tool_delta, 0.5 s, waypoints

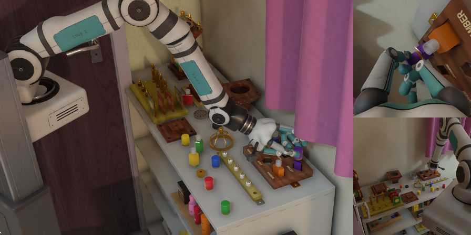R 271 1030 1325, 83 51 -21, 8 26 96, 20, tips 0 -16 146, -21 7 87, -10 -14 112, -12 17 149, -39 -13 146. Base. Camera 1115, -4 55 83, 100 8 0

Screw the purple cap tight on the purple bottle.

R499503501545507524485t500513492i501499506m498497493r510482490l500500500
